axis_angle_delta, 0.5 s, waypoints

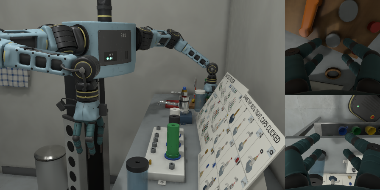R 349 -348 151, 0 0 -100, -50 86 0, 46, tips 19 -31 131, 19 31 131, -19 31 131, -19 -31 131. L 282 635 38, 0 0 -100, 69 72 0, 39, tips 19 28 131, 19 -28 131, -19 -28 131, -19 28 131. Base. Camera 881 -769 464, -61 76 -24, 78 63 0

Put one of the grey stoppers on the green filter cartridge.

right position: 0.0 0.0 0.0; gripper: 4.7; thumb: 0.0 0.0 0.0; index: 0.0 0.0 0.0; middle: 0.0 0.1 0.0; ring: 0.0 0.0 0.0
left position: 0.0 0.0 -0.7; rotation: -0.32 -0.88 0.36 0.4; gripper: 4.0; thumb: 0.0 0.0 0.0; index: 0.0 0.0 0.0; middle: 0.0 0.0 0.0; ring: 0.0 0.0 0.0
base: 0.0 0.0 0.0
